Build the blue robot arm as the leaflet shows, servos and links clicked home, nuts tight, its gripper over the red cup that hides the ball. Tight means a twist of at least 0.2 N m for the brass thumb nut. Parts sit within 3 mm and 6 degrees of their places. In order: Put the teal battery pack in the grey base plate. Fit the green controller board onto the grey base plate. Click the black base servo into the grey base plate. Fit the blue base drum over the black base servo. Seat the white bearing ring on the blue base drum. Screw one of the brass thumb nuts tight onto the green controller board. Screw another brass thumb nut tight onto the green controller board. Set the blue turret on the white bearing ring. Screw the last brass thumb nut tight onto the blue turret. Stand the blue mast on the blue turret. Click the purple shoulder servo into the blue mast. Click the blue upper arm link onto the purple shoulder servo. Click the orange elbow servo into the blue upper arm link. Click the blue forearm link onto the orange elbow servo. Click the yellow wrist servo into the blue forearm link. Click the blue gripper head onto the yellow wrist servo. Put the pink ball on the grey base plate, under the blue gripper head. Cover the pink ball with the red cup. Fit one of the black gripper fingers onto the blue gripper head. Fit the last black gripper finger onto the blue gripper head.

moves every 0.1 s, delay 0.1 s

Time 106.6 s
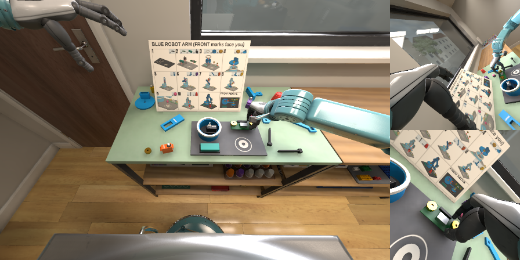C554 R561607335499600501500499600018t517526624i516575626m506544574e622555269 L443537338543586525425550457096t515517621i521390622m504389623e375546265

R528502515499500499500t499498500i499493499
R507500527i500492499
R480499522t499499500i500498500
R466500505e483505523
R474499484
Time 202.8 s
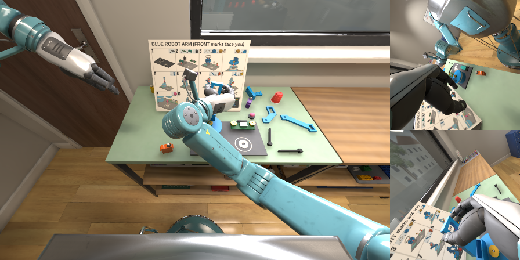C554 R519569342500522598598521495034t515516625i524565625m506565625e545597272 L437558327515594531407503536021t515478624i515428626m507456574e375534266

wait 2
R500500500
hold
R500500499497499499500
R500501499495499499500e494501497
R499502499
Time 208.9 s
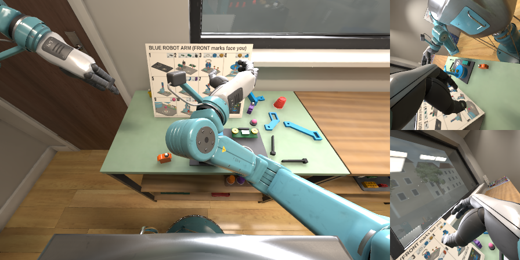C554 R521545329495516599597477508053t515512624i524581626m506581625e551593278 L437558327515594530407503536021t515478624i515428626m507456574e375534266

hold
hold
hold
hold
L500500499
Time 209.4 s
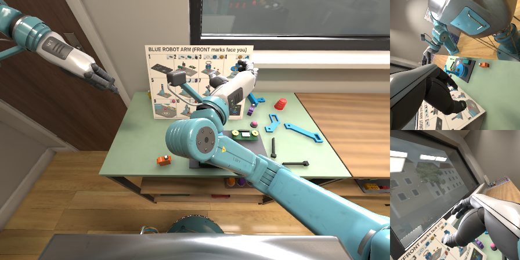C554 R521545329495516599597477508053t515512624i524581626m506581625e551593278 L437558327515594531407503536021t515478624i515428626m507456574e375534267

hold
hold
R501500501499500499500
R505499507497497493500t500506500i500494500m500494500e507501500
R509498513494495487500t500511500i500489500m500489500e510506495
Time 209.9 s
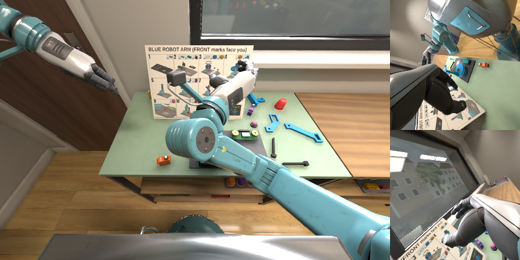C554 R521545330495517598597476509053t515513625i524581626m506581625e552594278 L437558327515594531407503536021t515478624i515428626m507456574e375534267

R512499516492494485500t501508499i500496499m500497499e508509490
R512499517491493484500t501500500i500498500m500499500e511506494
R513502518491492482500t500502500i500497500m500497501
R514505520490492481500t500509498i499494499m500495499
R516510522487491479500t501524494i499488497m500489497
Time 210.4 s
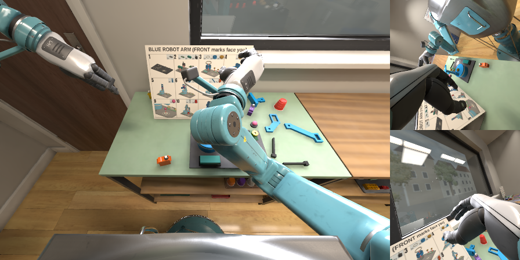C554 R527546338490534593583451526036t515521624i524572626m506572625e561595277 L437558327515594531407503536021t515478624i515428626m507456574e375534266

R517515523485489477500t500501500i500499500m500499500
R519516523485487476500t500504500i500497500m500496500e543489504
R519515522484486477500t499489503i501505502m500504502e543485505
R520512520484485479500e540482504
R519510518484484480500m500503501
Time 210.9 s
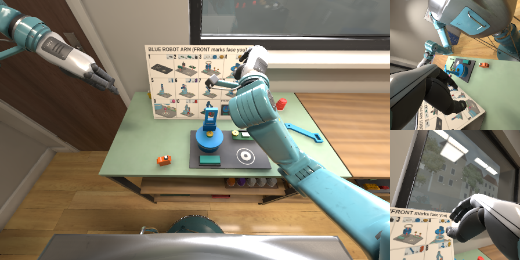C554 R537554350492562578549434557024t515528624i524568625m506568625e581589279 L437558327515594531407503536021t515478624i515428626m507456574e375534266

R519507515484482481500i500501500
R520505512484480482500
R520500508484478484500
R520497505485477486500
R519494501486475488500
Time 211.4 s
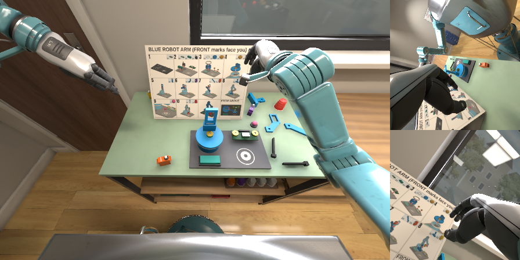C554 R547557356493584554502446584030t515524624i524570626m506570625e599576280 L437558327515594531407503536021t515478624i515428626m507456574e375534266

R519492499486474490500
R519490498487473491500
R519490498488473492500
R519493499488473492500
R518496500488472492500
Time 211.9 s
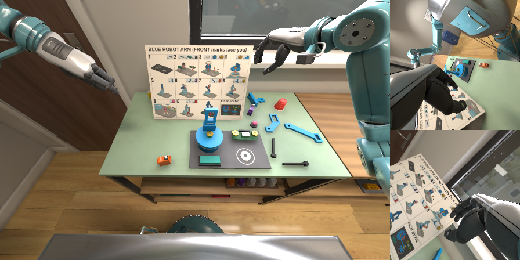C554 R557554354490595528453470583030t515524624i524570626m506570625e609562281 L437558327515594531407503536021t515478624i515428626m507456574e375534267

R517506500488473493500
R516520501490474494500
R514539502492478494500
R511554503494483495500
R508561505496488496500
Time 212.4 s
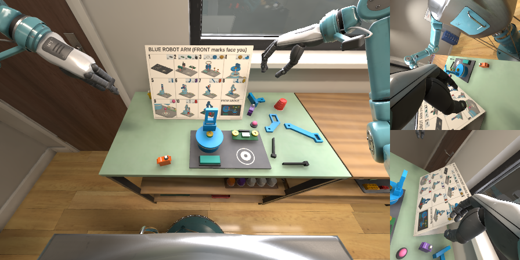C554 R566565354493600507419491557030t515524624i524570626m506570625e607560283 L437558327515594531407503536021t515478624i515428626m507456574e375534267

R506562508497491497500
R504561510498493498500
R503557512499495499500
R502544515500498499500
R500529518
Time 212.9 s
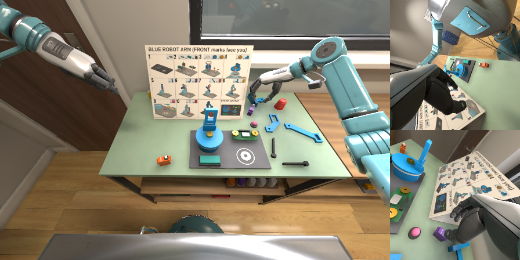C554 R569596359496600501411496545030t515524624i524570626m506570625e602568283 L437558327515594531407503536021t515478624i515428626m507456574e375534266

R499516516
R500508512
R501503507
hold
hold
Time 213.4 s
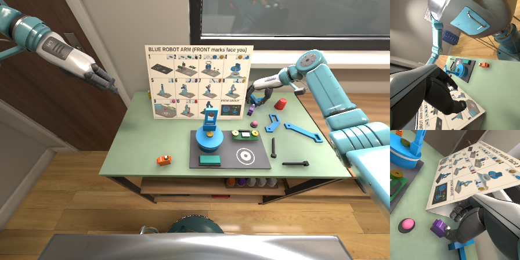C554 R569603365497600501411496546030t515524624i524570626m506570625e597567287 L437558327515594531407503536021t515478624i515428626m507456574e375534267

hold
R501504498500502500500
R501508497500503500500
R501511498
R500512500500501500500
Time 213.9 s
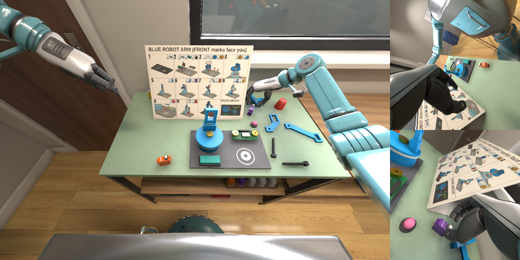C554 R569605364497600502412496548030t515524624i524570626m506570625e598569285 L437558327515594531407503536021t515478624i515428626m507456574e375534267

R500510500
R500507500
R500504500
hold
hold
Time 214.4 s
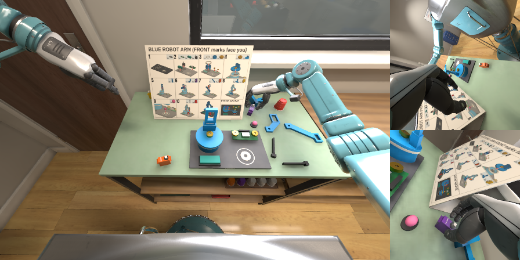C554 R569609364497600502413496548030t515524624i524570626m506570625e598570285 L437558327515594531407503536021t515478624i515428626m507456574e375534267

hold
Rt500505500i500494500m500495500
hold
Rt500505500i500494500m500495500
Rt500505500i500494500m500495500
Ri500494500m500495500
Rt500499500i500498500m500495500
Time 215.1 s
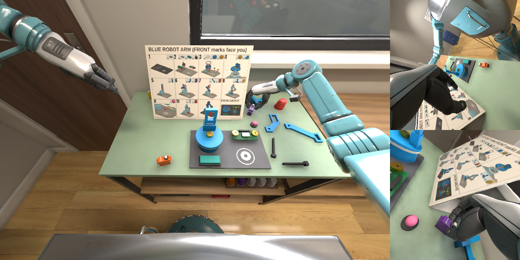C554 R569609364497600502413496548018t515530625i524562626m506563626e597570285 L437558327515594531407503536021t515478624i515428626m507456574e375534267

Rt501505499i499496499m500498499
Rt502514496i499493497m500496497
Rt502522493i498490496m499493496
Rt502523492i498490496m499491496
Ri498489496
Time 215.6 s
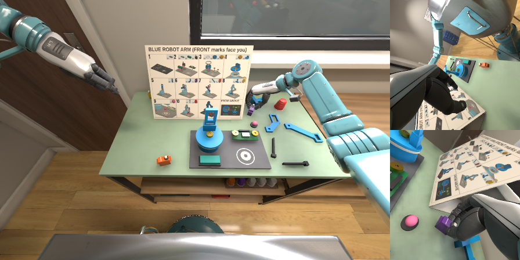C554 R569609364497600502413496548015t515531624i524560625m506561625e597570285 L437558327515594531407503536021t515478624i515428626m507456574e375534267

Rt503521493
hold
hold
R500496498 L505502502499497501500
R500491495 L511503504498493501500
R500484491 L520503508496487502500
